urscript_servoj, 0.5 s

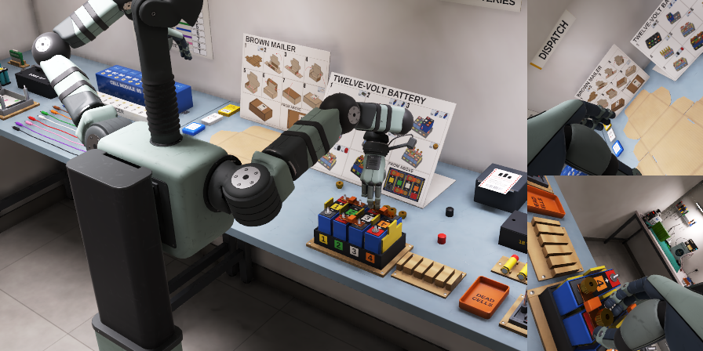R joints 108 1 -14 50 -78 -95 -131, 497 -243 129, 0 0 -100, -94 -35 0, 25, tips 13 21 104, 20 58 106, 5 58 105, -8 34 55. L joints 170 60 50 103 85 -19 -53, 434 361 401, 0 0 -100, -100 0 0, 81, tips 13 10 103, 18 -89 104, 3 -89 105, -11 -90 102. Torso joints 741. Base. Camera -822 -1018 1087, 66 57 -50, 63 -78 -6
servoj([1.8914, 0.0202, -0.2372, 0.8793, -1.3580, -1.6575, -2.2790]) # right
rq_move(176) # right
set_thumb([0.013, 0.021, 0.104]) # right
set_index([0.020, 0.058, 0.106]) # right
set_middle([0.005, 0.058, 0.105]) # right
set_ring([-0.008, 0.034, 0.055]) # right
servoj([2.9686, 1.0469, 0.8783, 1.8016, 1.4751, -0.3352, -0.9264]) # left
rq_move(0) # left
set_thumb([0.013, 0.010, 0.103]) # left
set_index([0.018, -0.089, 0.104]) # left
set_middle([0.003, -0.089, 0.105]) # left
set_ring([-0.011, -0.090, 0.102]) # left
set_torso([0.741])
set_base([0.000, 0.000, 0.0000])

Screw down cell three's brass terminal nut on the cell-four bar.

servoj([1.8915, -0.0099, -0.2900, 0.8823, -1.3942, -1.6252, -2.3001]) # right
set_thumb([0.013, 0.020, 0.105]) # right
servoj([2.9677, 1.0492, 0.8774, 1.8021, 1.4740, -0.3340, -0.9270]) # left
set_base([0.000, 0.000, 0.0002])
